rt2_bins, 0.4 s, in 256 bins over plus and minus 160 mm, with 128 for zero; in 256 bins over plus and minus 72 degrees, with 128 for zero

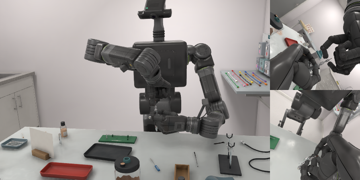R 437 -37 203, -4 2 -100, -92 38 5, 4, tips 17 32 106, 19 57 108, 7 45 63, -10 42 57, -22 42 51. L 434 -48 173, -67 -72 18, -73 68 0, 0, tips 18 -35 106, 19 -55 108, 7 -45 63, -10 -43 56, -22 -42 51. Base. Camera 1378 -68 502, -97 -5 -24, -4 100 -4

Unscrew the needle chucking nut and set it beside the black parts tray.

0 130 127 128 128 129 50 238 128 130 127 128 129 128 127 127 135 128 127 134 129 126 132 128 127 128 128 128 128 255 128 128 128 128 128 128 128 128 128 128 128 128 128 128 128 128 128 128
